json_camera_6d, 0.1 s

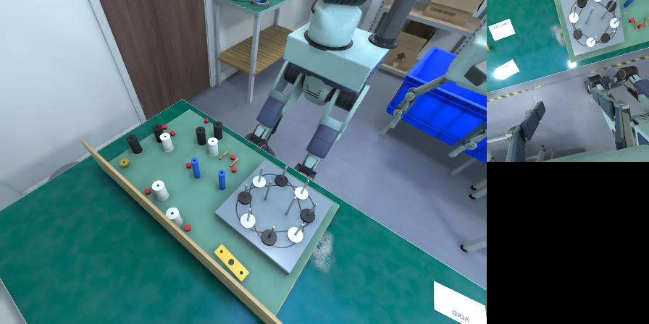R 376 -58 460, -6 59 80, -78 -53 34, 106. Base. Camera 589, 6 -59 -80
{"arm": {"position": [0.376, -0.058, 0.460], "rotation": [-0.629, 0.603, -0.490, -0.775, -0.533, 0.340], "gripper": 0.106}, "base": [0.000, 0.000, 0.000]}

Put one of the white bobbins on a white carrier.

{"arm": {"position": [0.351, -0.061, 0.470], "rotation": [-0.597, 0.617, -0.513, -0.800, -0.506, 0.322], "gripper": 0.074}, "base": [0.000, 0.000, 0.000]}
